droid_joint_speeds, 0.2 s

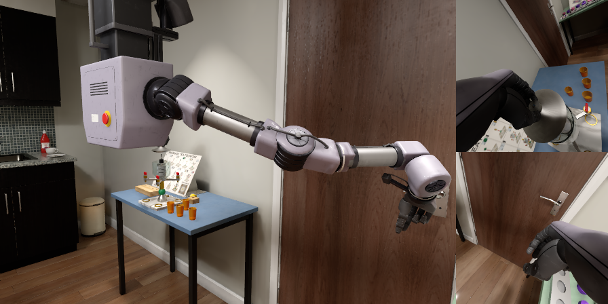R joints 37 58 37 80 -73 -45, 467 -706 236, 3 26 -96, 100 2 4, 19, tips 14 30 125, 22 64 125, 5 63 125, -11 40 66, -27 38 60. L joints 43 54 66 77 -98 -57, 522 587 368, 2 -2 -100, -69 73 -3, 16, tips 14 -30 124, 22 -63 126, 5 -60 125, -12 -42 56, -28 -40 51. Torso joints 618. Base. Camera -465 -887 557, 72 68 -13, 68 -73 1

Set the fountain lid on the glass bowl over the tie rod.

[-0.05, 0.01, 0.04, 0.03, 0.01, 0.02, 0.80, 0.000, 0.000, 0.000, 0.000, 0.000, 0.000, 0.000, 0.000, 0.000, 0.000, 0.000, 0.000, 0.000, 0.000, 0.000, -0.03, 0.00, -0.06, 0.00, 0.04, -0.07, 0.99, 0.000, 0.000, 0.000, 0.000, 0.000, 0.000, 0.000, 0.000, 0.000, 0.000, 0.000, 0.000, 0.000, 0.000, 0.000, 0.000, 0.000, 0.000, 0.00]
